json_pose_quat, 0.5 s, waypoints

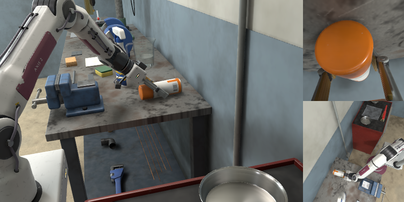R 536 528 23, 71 8 -70, -11 99 0, 64. Camera 283 -650 521, 16 90 -41, 98 -21 -8
{"arm": {"position": [0.536, 0.528, 0.023], "rotation": [0.387, -0.050, 0.921, 0.021], "gripper": 0.064}}

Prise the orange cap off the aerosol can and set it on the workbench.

{"arm": {"position": [0.536, 0.528, 0.038], "rotation": [0.388, -0.063, 0.919, 0.018], "gripper": 0.057}}
